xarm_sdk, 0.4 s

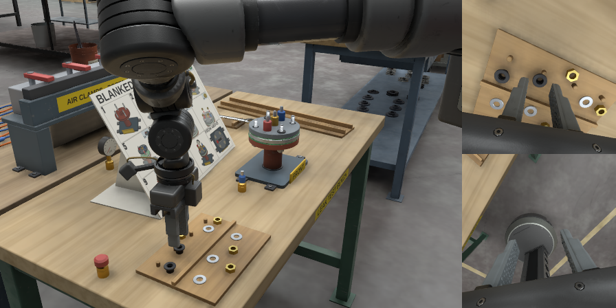R 426 -329 318, 0 0 -100, -27 -96 0, 57. L 414 484 51, 0 0 -100, 59 -81 0, 30. Base. Camera -201 807 541, 73 -53 -42, -59 -81 0
right.set_servo_cartesian([425.5, -328.6, 318.0, -180.0, -0.2, -15.5])
right.set_gripper_position(443)
left.set_servo_cartesian([414.5, 483.9, 50.7, 180.0, 0.0, 36.3])
left.set_gripper_position(231)
base.move(0.0, 0.0, 0.0)

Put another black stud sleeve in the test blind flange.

right.set_servo_cartesian([425.9, -328.7, 317.8, -180.0, -0.1, -15.5])
left.set_servo_cartesian([415.4, 483.9, 33.4, 180.0, 0.0, 33.5])
base.move(0.1, 0.0, 0.0)
